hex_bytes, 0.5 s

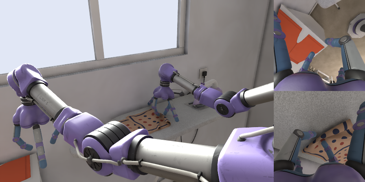R 132 583 1091, -11 99 -8, -85 -13 -50, 32, tips 0 -28 180, 143 0 161, 0 24 178, -141 0 162. L -393 448 626, -5 100 5, 88 3 47, 60, tips 0 40 179, 145 0 158, 0 -39 179, -145 0 158. Camera 1491, -2 36 93, 100 4 0

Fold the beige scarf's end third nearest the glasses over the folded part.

7FB6BA77F800800800C6080080C7F18168007E28007D580F7DA8007E4800800800800800800B10800800800800800800800800800800800800
